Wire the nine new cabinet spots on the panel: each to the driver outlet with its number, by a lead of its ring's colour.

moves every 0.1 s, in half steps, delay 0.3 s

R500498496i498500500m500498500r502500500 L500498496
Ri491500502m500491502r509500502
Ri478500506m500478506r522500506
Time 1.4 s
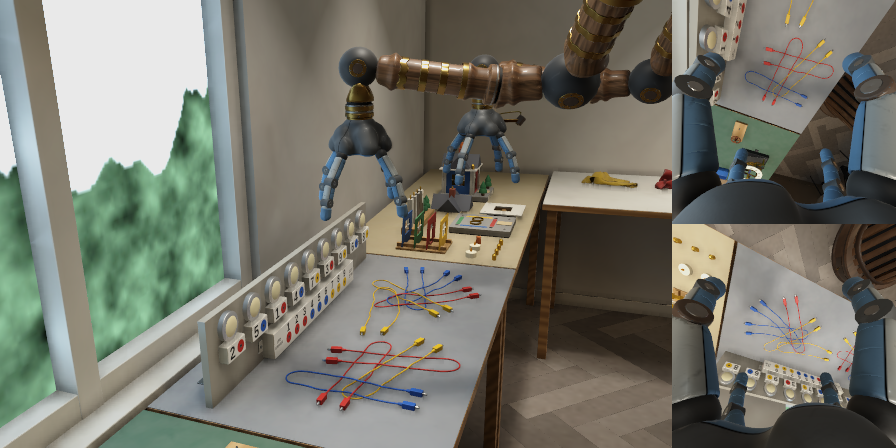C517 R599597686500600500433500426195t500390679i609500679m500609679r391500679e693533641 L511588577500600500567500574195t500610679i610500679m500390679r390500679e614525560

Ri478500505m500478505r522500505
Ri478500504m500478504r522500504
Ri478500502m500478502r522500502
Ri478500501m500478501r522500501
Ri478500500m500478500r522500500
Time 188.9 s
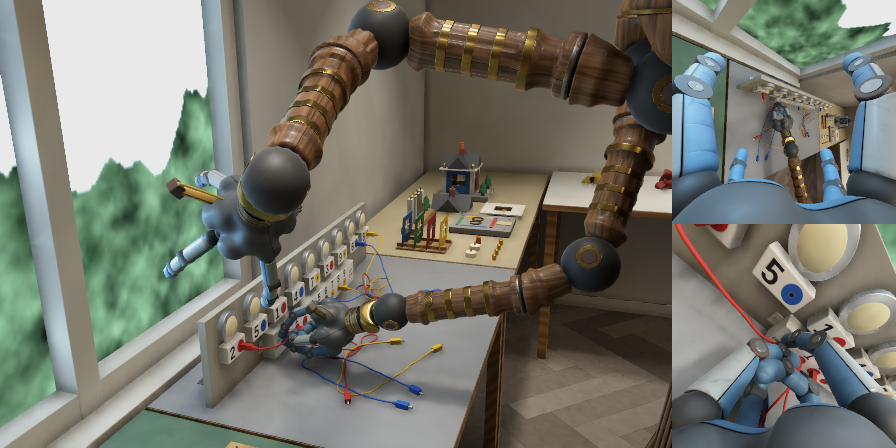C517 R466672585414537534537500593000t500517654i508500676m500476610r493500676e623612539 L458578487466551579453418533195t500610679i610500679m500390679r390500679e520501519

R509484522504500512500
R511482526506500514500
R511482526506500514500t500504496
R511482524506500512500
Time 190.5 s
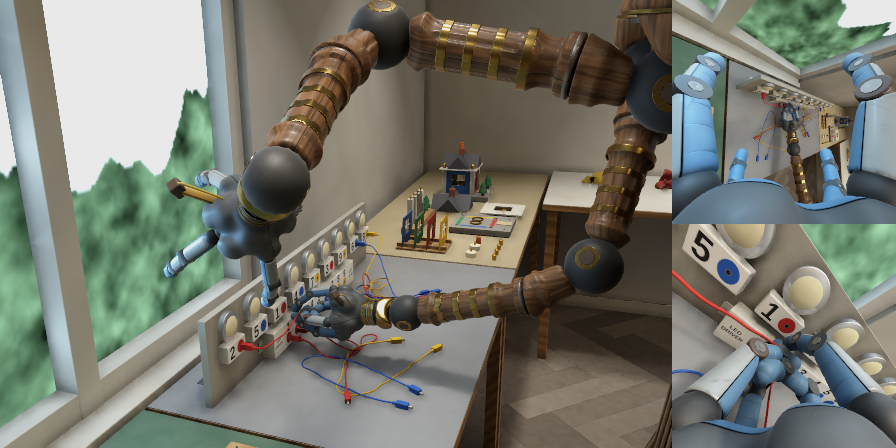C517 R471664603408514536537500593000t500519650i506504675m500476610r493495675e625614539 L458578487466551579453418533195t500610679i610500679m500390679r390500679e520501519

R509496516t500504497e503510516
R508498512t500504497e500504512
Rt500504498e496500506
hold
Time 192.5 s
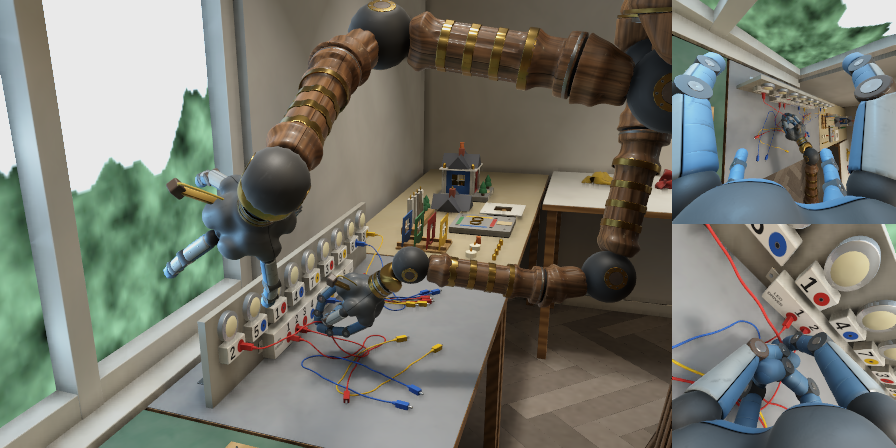C517 R486666591427562529537500593000t500517654i506504675m500476610r493495675e642628559 L458578487466551579453418533195t500610679i610500679m500390679r390500679e520501519

R511516466480502453500t500504495
R509516466482502453500
R507512470483500461500
R507508480487500472500t500504497
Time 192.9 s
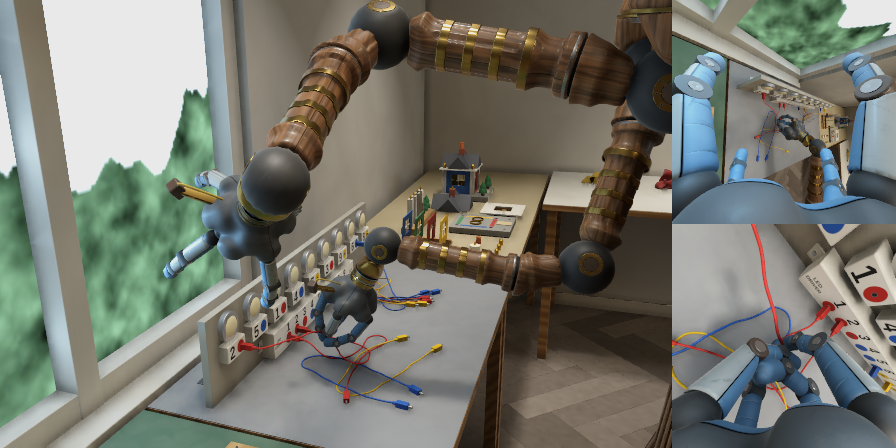C517 R490672581458589517537500593000t500519651i506504675m500476610r493496675e625617547 L458578487466551579453418533195t500610679i610500679m500390679r390500679e520501519

R506504490493500484500
R504500496t500504497
R504498500500500498500t500504497
Rt500504498
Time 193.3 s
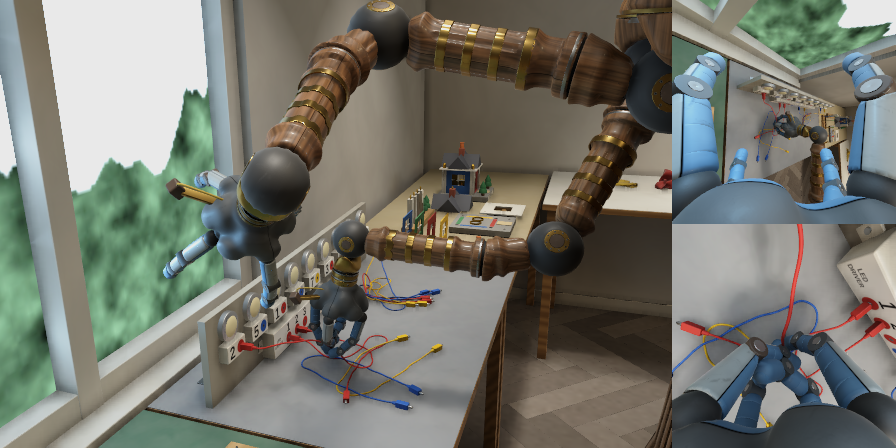C517 R492676576481598508537500593000t500518651i506504675m500476610r493496676e607605544 L458579487466551579453418533195t500610679i610500679m500390679r390500679e520501519

Rt500504497
Rt500505493
hold
R502500500
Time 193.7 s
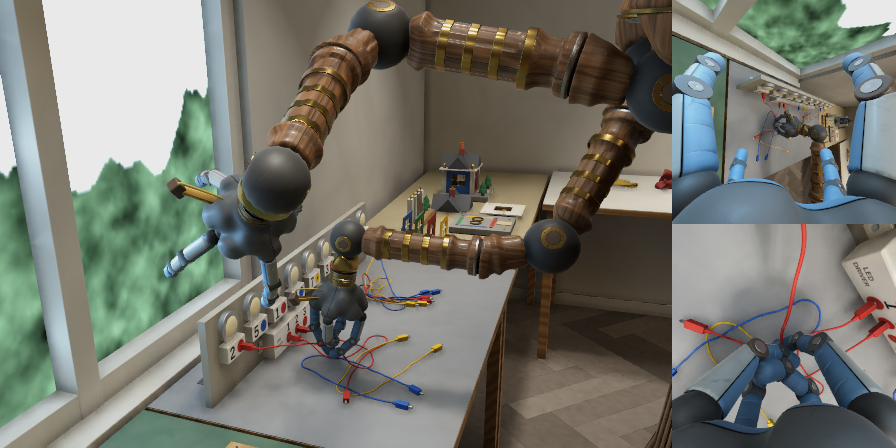C517 R493676575484598507537499593000t500517654i506504675m500476610r493496676e605604544 L458578487466551579453418533195t500610679i610500679m500390679r390500679e520501519

hold
hold
hold
Ri510496504r491504503
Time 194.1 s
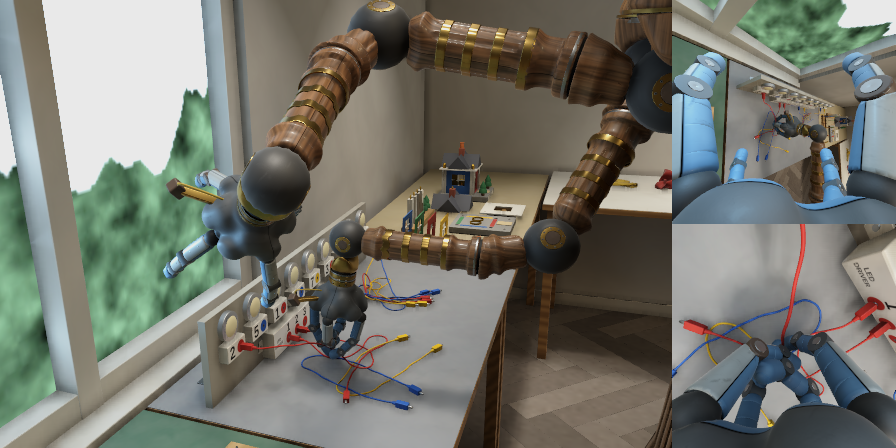C517 R492676575484599507537499593000t500519650i506504675m500476610r494496675e605604544 L458578487466551579453418533195t500610679i610500679m500390679r390500679e520501519

Rt500504497i509496501r491504501
Ri509497501r491503501
Rt500504498i510500502r490501502
Ri508500502
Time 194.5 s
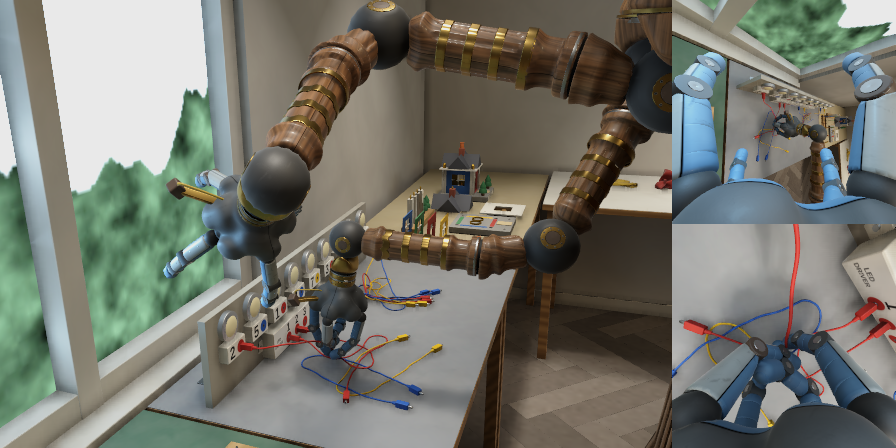C517 R492676575484598507537499593000t500518651i510501677m500476610r490499677e605604544 L458578487466551579453418533195t500610679i610500679m500390679r390500679e520501519

hold
Rt500505493
Rr499500500
Rt500505493
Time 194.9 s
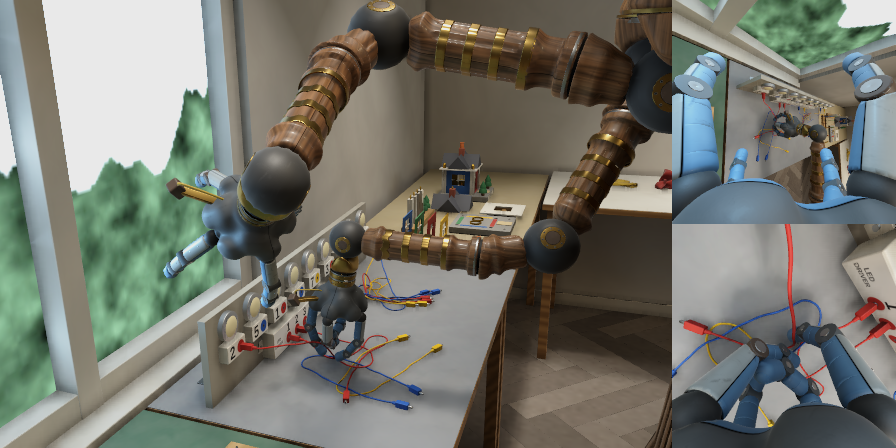C517 R492676575484598507537499593000t500517654i521500678m500476610r479500678e605604544 L458578487466551579453418533195t500610679i610500679m500390679r390500679e520501519

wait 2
Rt500504496
hold
Rt500504497
Rt500504497
Rt500504497
Rt500504498
Rt500504496
R504496502t500505493
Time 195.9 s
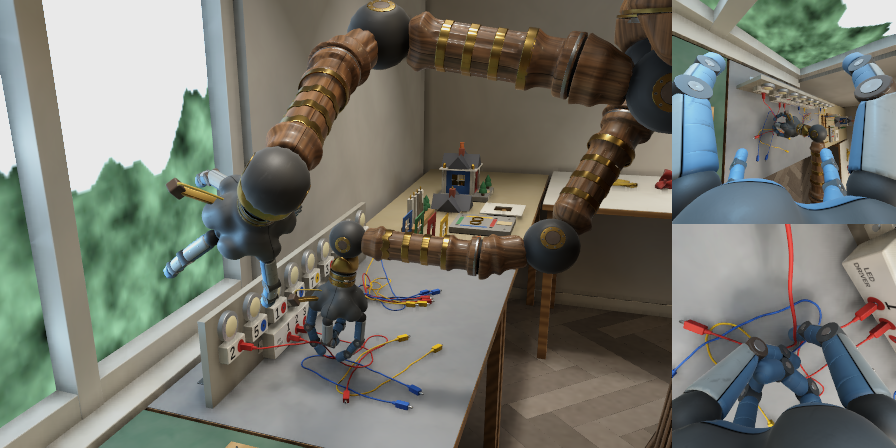C517 R492676575484598507537499593000t500518652i522500679m500476610r478500679e605604544 L458578487466551579453418533195t500610679i610500679m500390679r390500679e520501519

R504486502
R502476502
R502464502504490498500
R502456506510478496500
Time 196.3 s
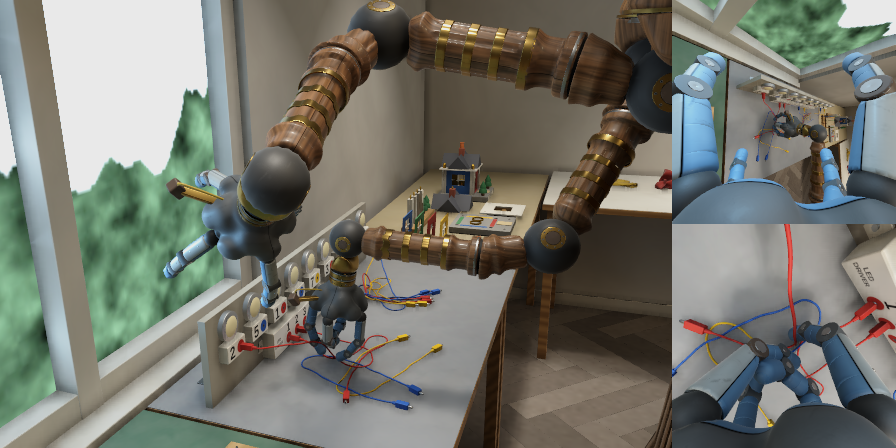C517 R493676575484598507537499593000t500518651i522500679m500476610r478500679e605604544 L458578487466551579453418533195t500610679i610500679m500390679r390500679e520501519

R502464510514466494500e488494502
R502476512518458495500t500504496e492500508
R502482510520454495500t500504497e502508512
R502484510520456497500t500504497e508512512
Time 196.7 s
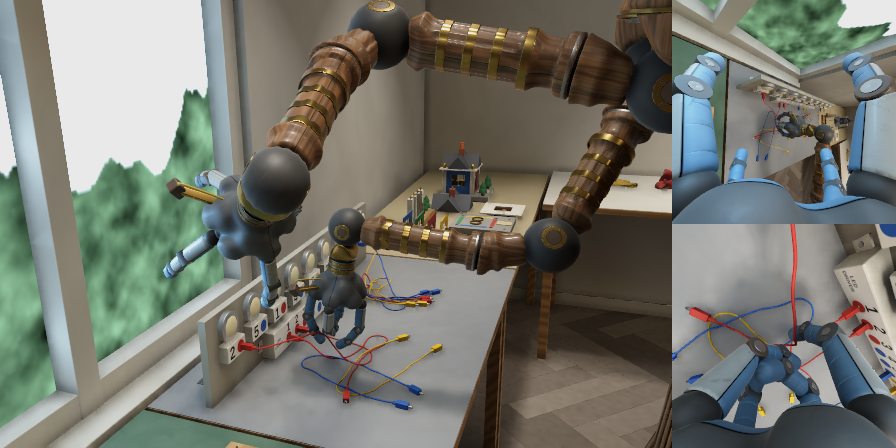C517 R492668576485598510525494597000t500519650i522500679m500476610r478500679e605604544 L458578487466551579453418533195t500610679i610500679m500390679r390500679e520501519

R502486508516466501500t500504497
R504490506510478500500t500504497
R502494504506490500500
R502498502t500505493
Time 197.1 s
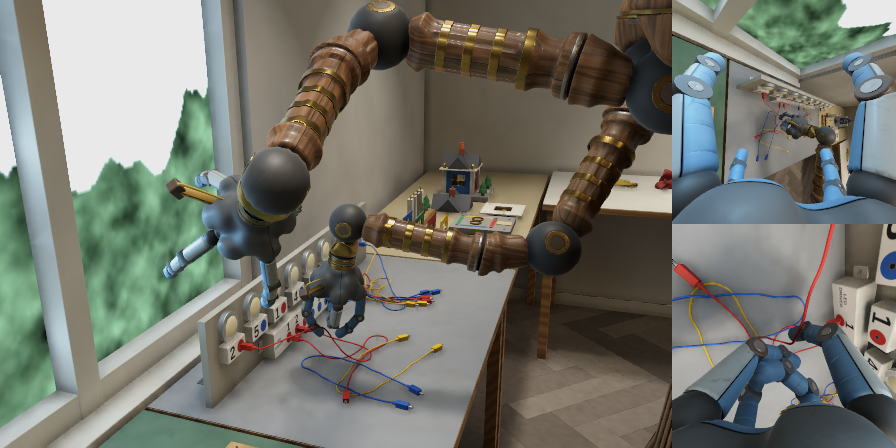C517 R492664578483597519492479597000t500518652i522500679m500476610r478500679e606606545 L458578487466551579453418533195t500610679i610500679m500390679r390500679e520501519

hold
hold
R500494508498496510500
R493490516499490518500
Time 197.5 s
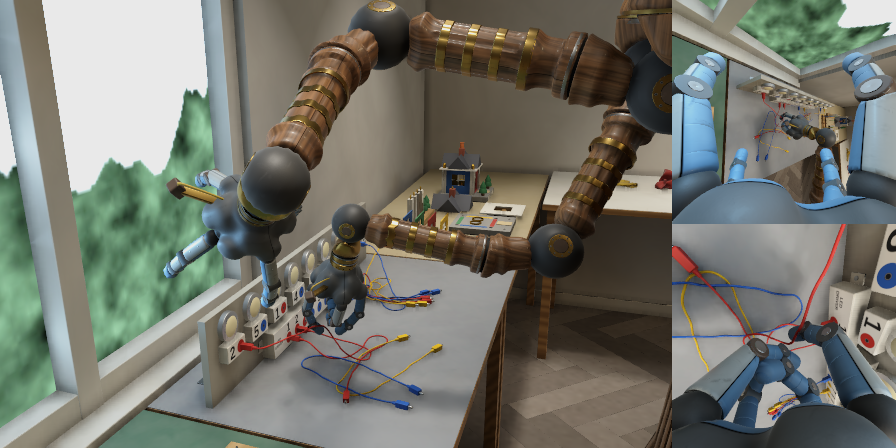C517 R492663579481596522485475596000t500518652i522500679m500476610r478500679e608607546 L458578487466551579453418533195t500610679i610500679m500390679r390500679e520501519

R487488526499480528500
R481486533501470534500t500504496
R483494533511464520500t500504497
R487504528522460503500t500504497
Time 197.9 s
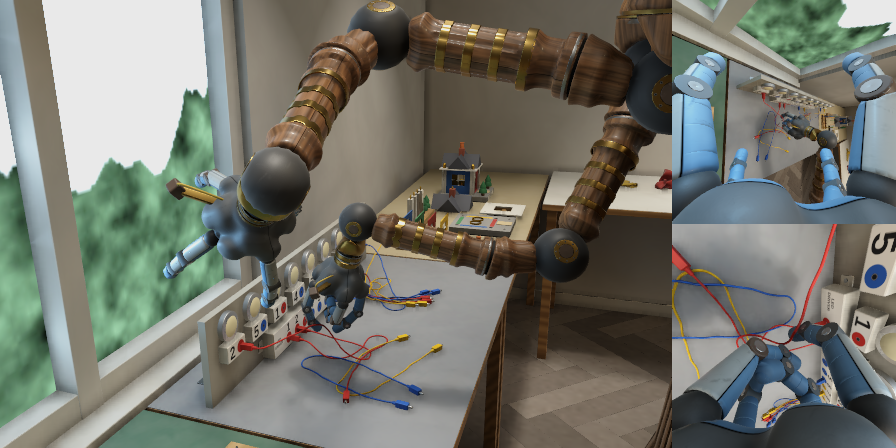C517 R491662581474594521483475595000t500519650i522500679m500476610r478500679e611610547 L458579487466551579453418533195t500610679i610500679m500390679r390500679e520501519

R489512524528458495500t500504497
R491514524530458497500t500504498
R495514524532456499500t500504496
R495514524532456503500t500505493
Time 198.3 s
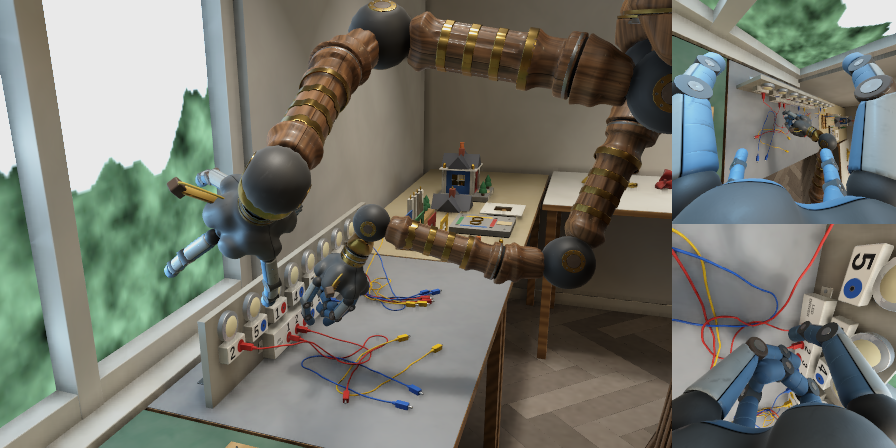C517 R486662588456588519459462583000t500518652i522500679m500476610r478500679e618617555 L458578487466551579453418533195t500610679i610500679m500390679r390500679e520501519

R495514524530456505500
R497514522528458507500
R497512516522468509500
R500506512514478506500e516508513
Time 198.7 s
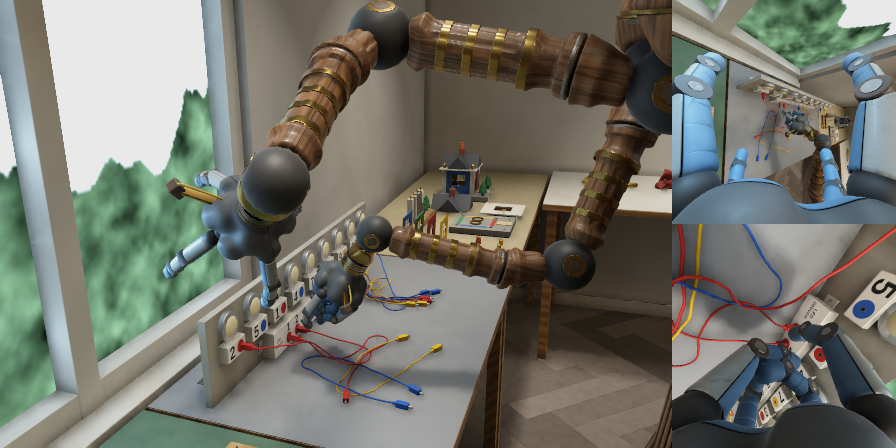C517 R483665593449583524436445553000t500518651i522500679m500476610r478500679e621621562 L458578487466551579453418533195t500610679i610500679m500390679r390500679e520501519

R500502506506488504500
Rt500504496
Rt500504497
Rt500504497
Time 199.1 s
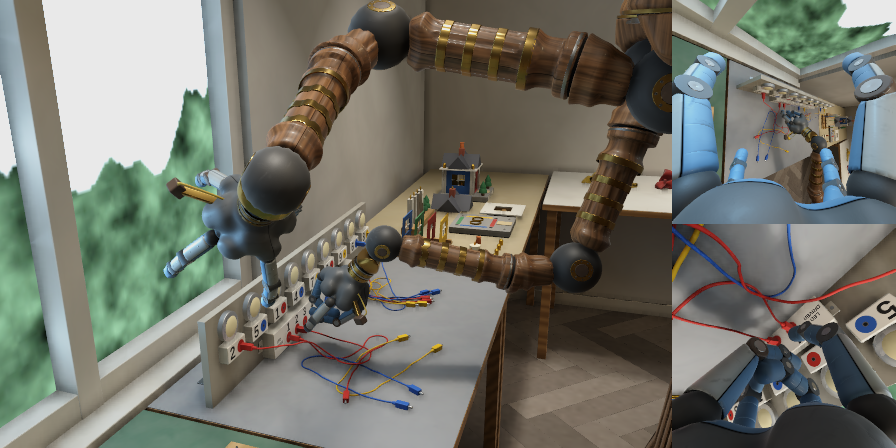C517 R482667596440577523429436529000t500519650i522500679m500476610r478500679e627625568 L458578487466551579453418533195t500610679i610500679m500390679r390500679e520501519

Rt500504497
R498506504t500504498
R490516508t500504496
R484526509t500505493
R480534509502500498500
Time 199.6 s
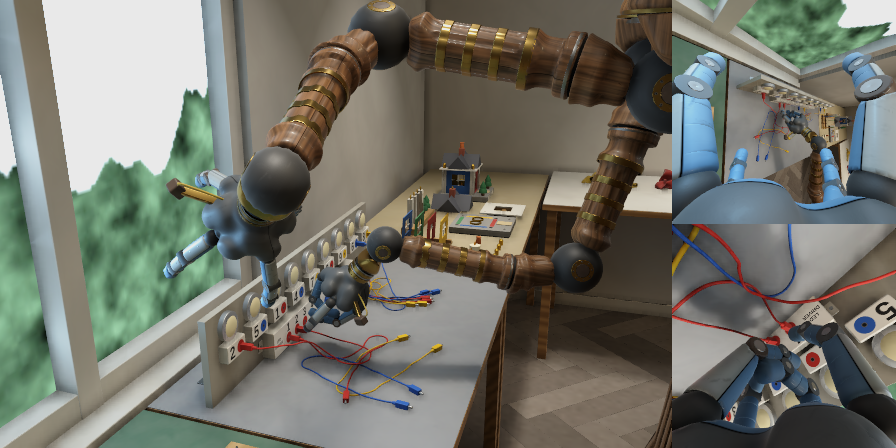C517 R482668596440576523429436529000t500518653i522500679m500476610r478500679e628625568 L458578487466551579453418533195t500610679i610500679m500390679r390500679e520501519

R482538509
R486534508
R492522506
R498512504
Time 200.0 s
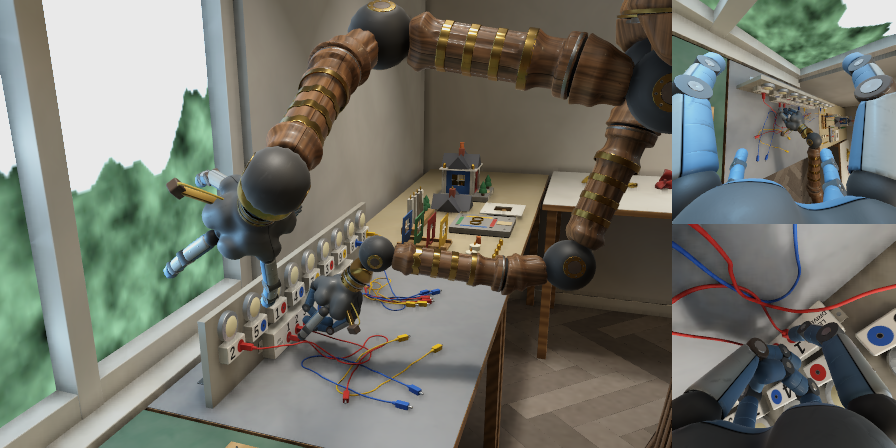C517 R477675598441577524428436528000t500519650i522500679m500476610r478500679e624624567 L458578487466551579453418533195t500610679i610500679m500390679r390500679e520501519

R500504502t500504496
Rt500504497
Rt500504497
Rt500504497
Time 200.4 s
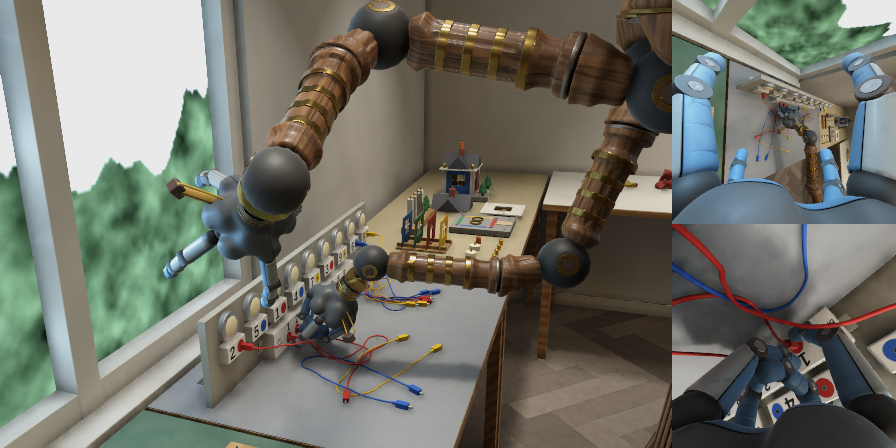C517 R475680599441577524428436528000t500518650i522500679m500476610r478500679e621622568 L458578487466551579453418533195t500610679i610500679m500390679r390500679e520501519

Rt500504497
R502500498
R502502496498500502500t500505493
hold
hold
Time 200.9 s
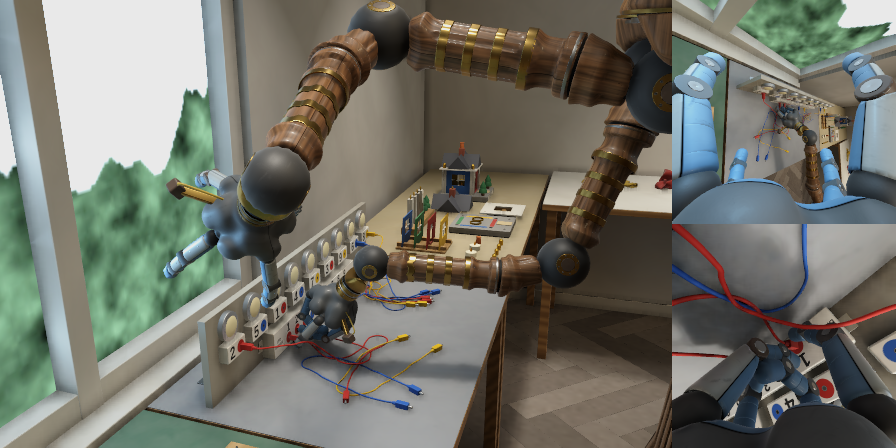C517 R475680599441577524428436528000t500518653i522500679m500476610r478500679e621622568 L458578487466551579453418533195t500610679i610500679m500390679r390500679e520501519

hold
Ri491500500r509500500
Rt500504496i482500490r518500490
Ri481500489r519500489
Rt500504497i482500488r518500488
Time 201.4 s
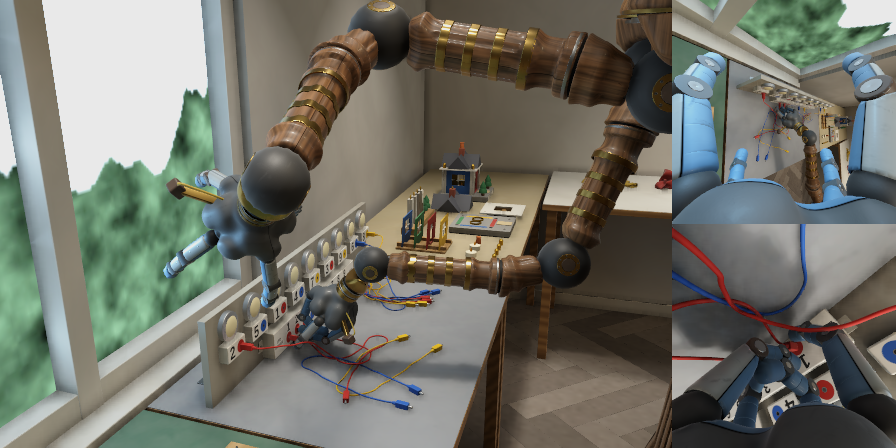C517 R475680598440577523429436529000t500519650i522500679m500476610r478500679e621622568 L458578487466551579453418533195t500610679i610500679m500390679r390500679e520501519

Ri483501488r517500488
Rt500504498
Ri483501488r517500488
hold
Rt500505493
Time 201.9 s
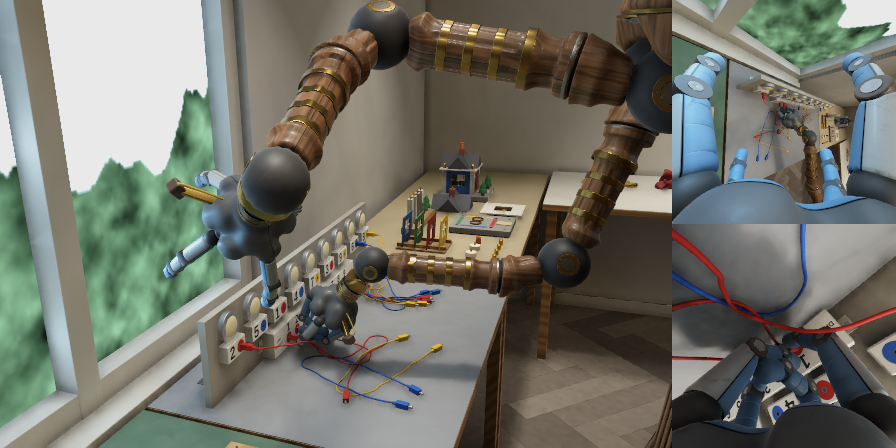C517 R475680598440577523429436529000t500518651i510500674m500476610r490500674e621622568 L458578487466551579453418533195t500610679i610500679m500390679r390500679e520501519

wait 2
R498494504
R492492508502500500500
R484492511
R478492513
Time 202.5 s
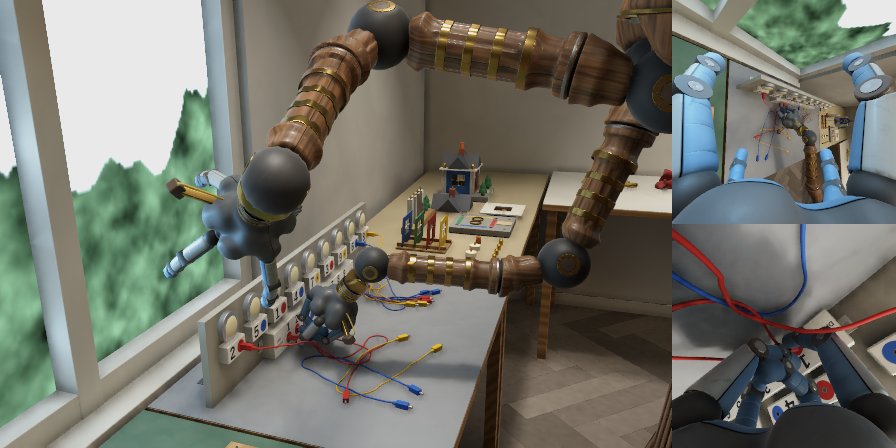C517 R475680598440577523429436529000t500519651i510500673m500476610r490500673e621622568 L458578487466551579453418533195t500610679i610500679m500390679r390500679e520501519

R473492515t500504497r516505489
R471492515r517506489
R471496515t500504498
R469498515r517511490
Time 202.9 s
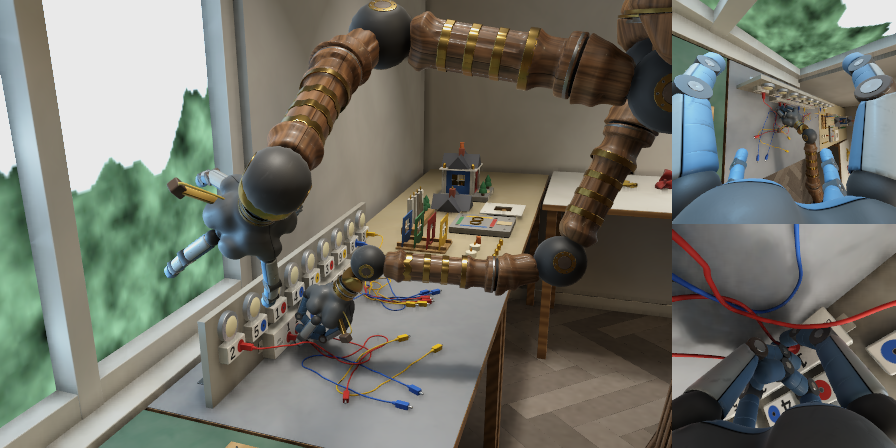C517 R473679599441577524428436528000t500518651i510493673m500476610r490494673e618621567 L458578487466551579453418533195t500610679i610500679m500390679r390500679e520501519

R471502515
R475502515
R475500515
R475498517
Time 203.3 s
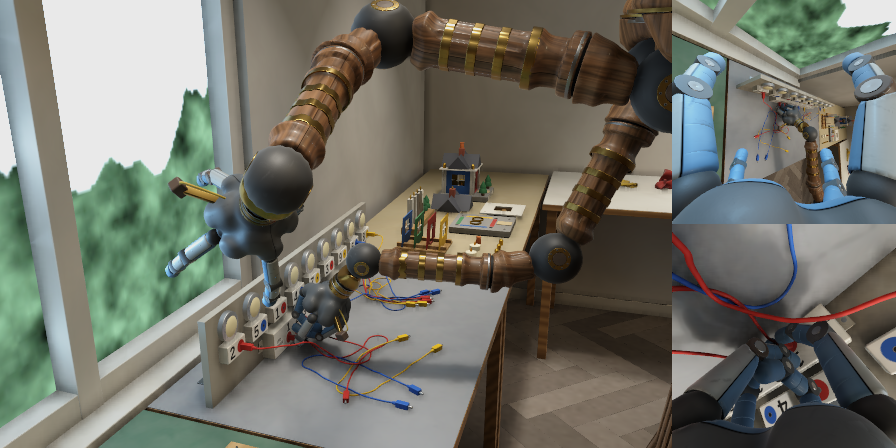C517 R471679600441578523428437528000t500517653i509485671m500476610r490486672e615619567 L459578487466551579453418533195t500610679i610500679m500390679r390500679e520501519

R475496515
R478496513
R488500508
R498502504
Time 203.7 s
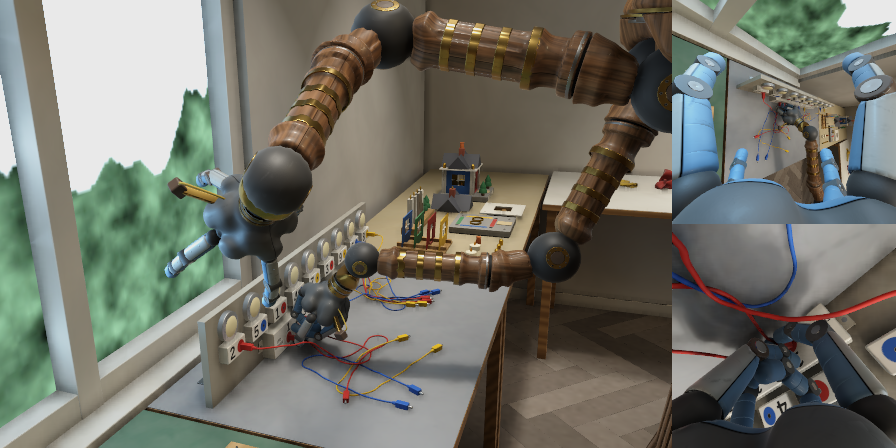C517 R470679600442578523427437528000t500518653i509484670m500476610r490485671e614619567 L458578487466551579453418533195t500610679i610500679m500390679r390500679e520502519

R506502500
R510500498
R506498500t500504496
Ri483506489r518505488
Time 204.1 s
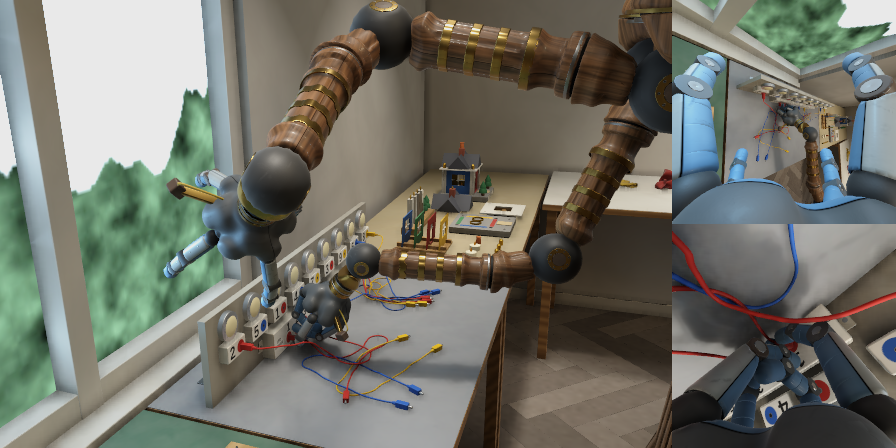C517 R471679600441578523428437528000t500518653i509488671m500476610r490489672e616620568 L458578487466551579453418533195t500610679i610500679m500390679r390500679e520502519

Rt500505493r518503488
hold
Rt500505493i505501500r496501499
Ri509500501r491500501
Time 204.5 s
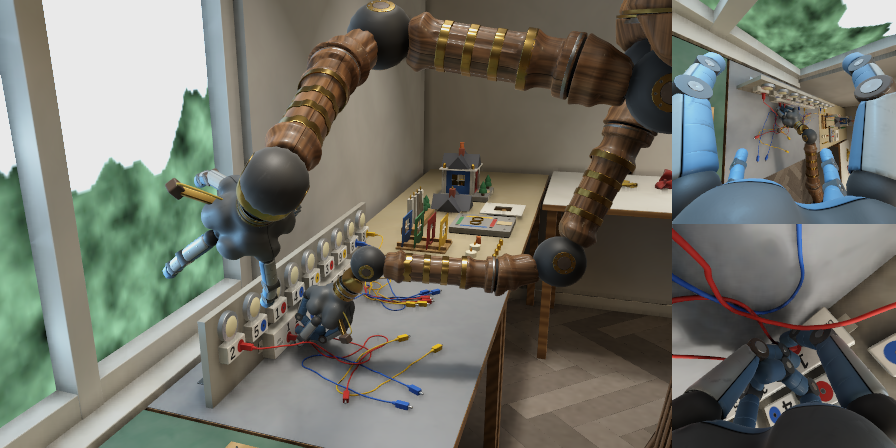C517 R473680599441577524428436528000t500517654i510495672m500476610r490496673e619622568 L458579487466551579453418533195t500610679i610500679m500390679r390500679e520501519

Ri509500500r491500500
Rt500504496i509501500r491501500
Ri512502503r489502502
Rt500504497i506503506r494503505
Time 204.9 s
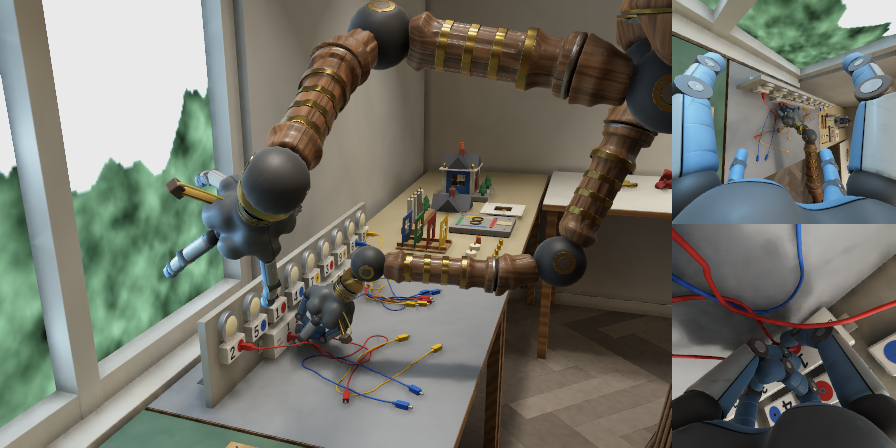C517 R473680599440577524429436528000t500519650i511495672m500476610r488496672e619621568 L458578487466551579453418533195t500610679i610500679m500390679r390500679e520501519

Rt500504497i501502503r500504503
Rt500504497i499501502r506503501
R502500502t500504498r507503501
Rt500504497r502501502
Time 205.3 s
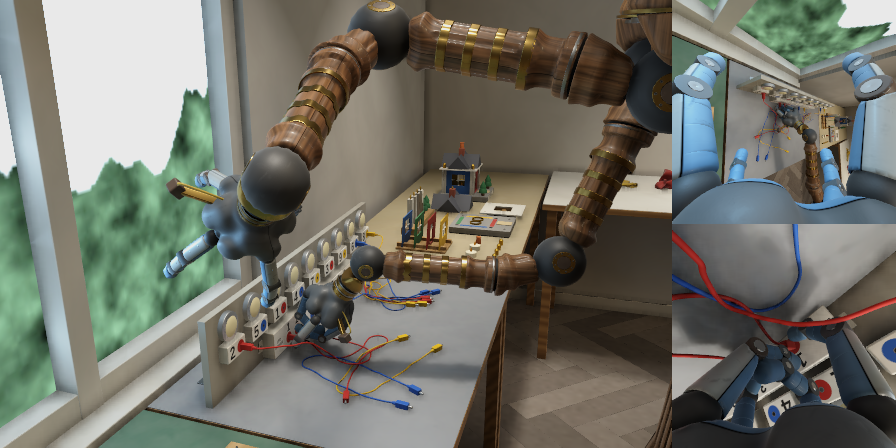C517 R473679599440576524429436528000t500518651i525497675m500476610r476498674e619621568 L458578487466551579453418533195t500610679i610500679m500390679r390500679e520501519

Rt500505493i499501501r498499502
Ri498502501r496499501
Rt500505493i498502501r496499501
R504496500i499501501r495499502
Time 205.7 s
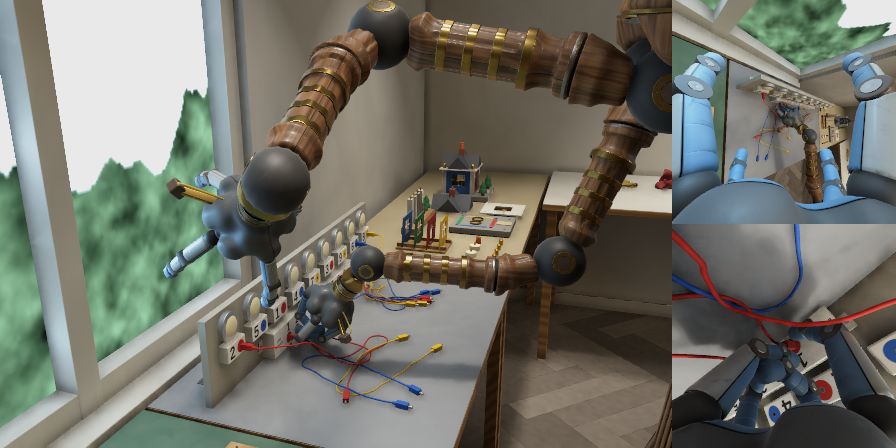C517 R473680600440577524429436528000t500517654i524498677m500477610r482501677e619621568 L458578487466551579453418533195t500610679i610500679m500390679r390500679e520501519

R514480496r494499503
R528464491500498500500t500504496r493499503
R547454478500492500500r499500500e542518499
R559454464500482500500t500504497r503501499
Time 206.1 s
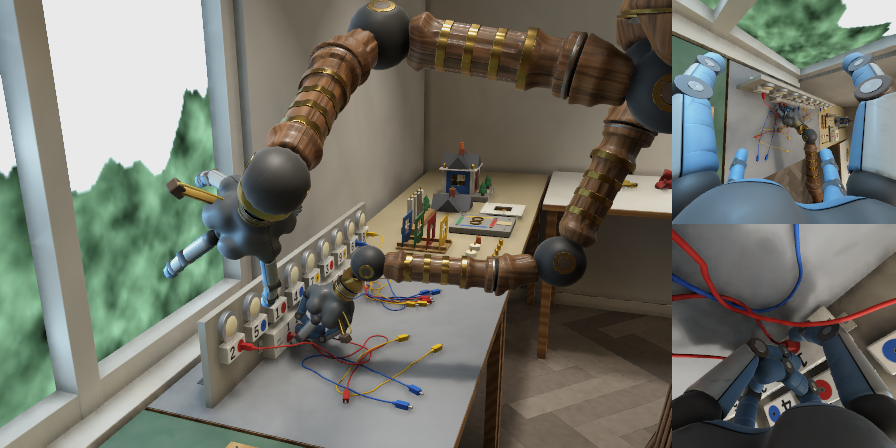C517 R473680599440576524429436528000t500519650i523500678m500476610r479500678e619621568 L458578487466551579453418533195t500610679i610500679m500390679r390500679e520501519

R549470458500464500500t500504497
R531492457498450500500t500504497r503501499
R521502457498446500500t500504498
R520504455500444500500t500504497
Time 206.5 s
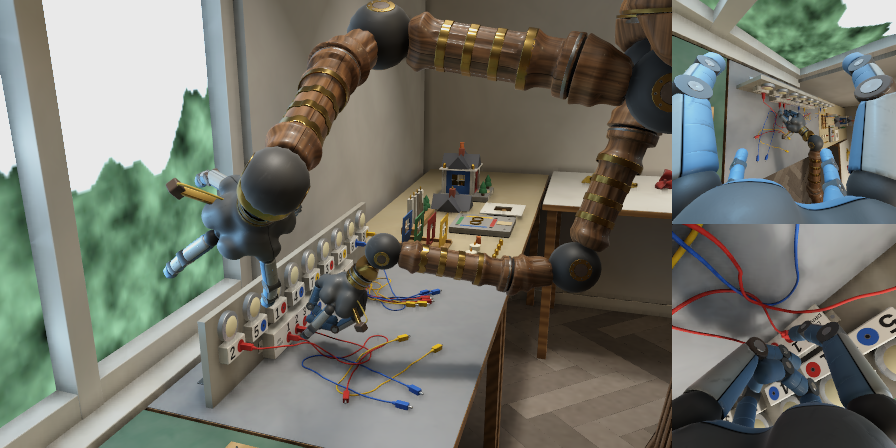C517 R482670594438576520427435523000t500518651i523500679m500476610r474499680e629626569 L458578487467551579453418533195t500610679i610500679m500390679r390500679e520501519

R520502455500444500500t500505493r501500500
R520500455498444500500
R518500455498444500500
R518502455498444500500
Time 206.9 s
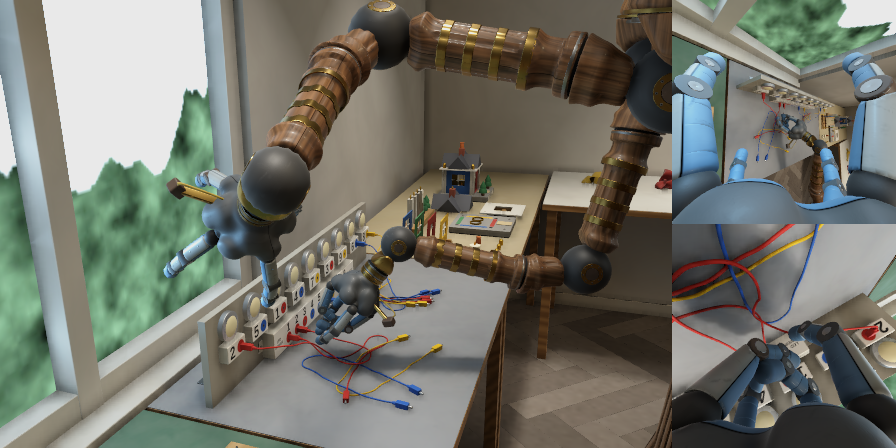C517 R487670585436576498424435497000t500517654i523500679m500476610r477500679e636630576 L458578487466551579453418533195t500610679i610500679m500390679r390500679e520501519

R518502455498444500500
R516500452498444500500e454484490
R516500452498444500500t500504496
R516500452498444500500t500504497
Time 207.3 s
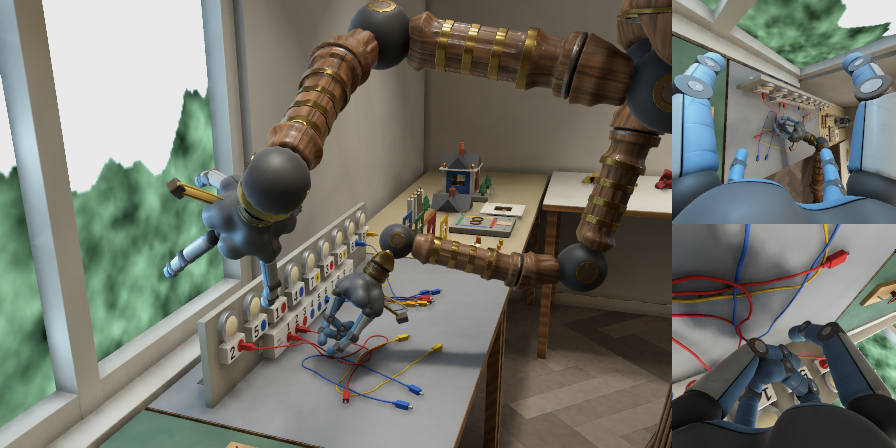C517 R491670573442577472432436466000t500519650i523500679m500476610r478500679e634629579 L458578487466551579453418533195t500610679i610500679m500390679r390500679e520501519

R516500452500444498500t500504497
R516500452500444498500t500504497
R516500452500446500500t500504498
R514500454500448500500t500504496
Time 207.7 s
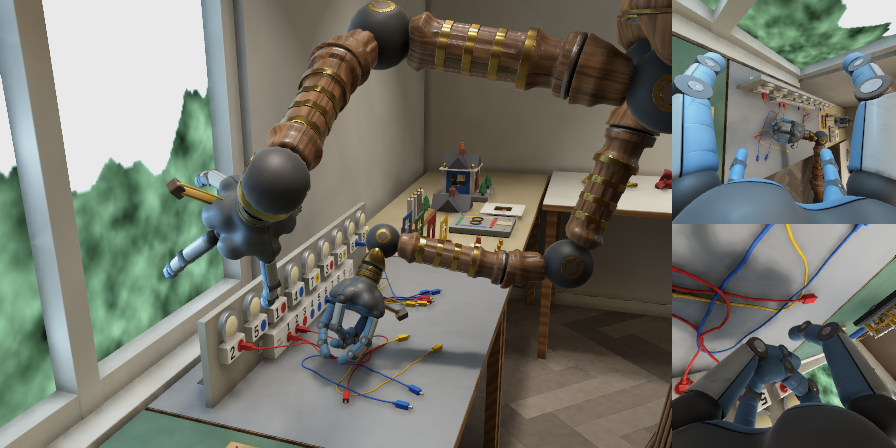C517 R495671560461576448455435438000t500518651i523500679m500476610r478500679e625626577 L458578487466551579453418533195t500610679i610500679m500390679r390500679e520501519

R511498462500458498500t500505493
R509498474500472498500
R506500488500486500500
R504502498
